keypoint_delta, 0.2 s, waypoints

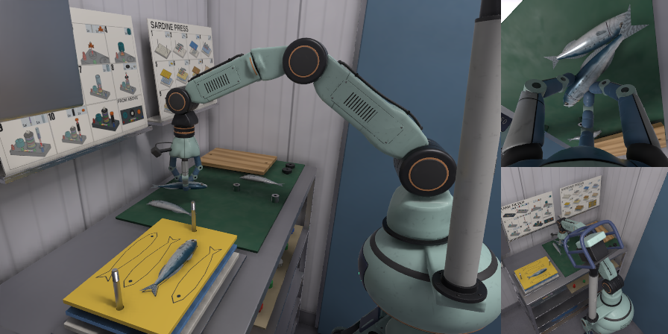R -183 398 886, -1 100 0, -18 0 98, 21, tips 0 -25 147, 7 13 142, -8 13 141. Base. Camera 1381, 1 36 93, 100 -4 0

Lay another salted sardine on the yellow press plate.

R489473441505500516500500484t500514495i499491498m499492499 B500500500
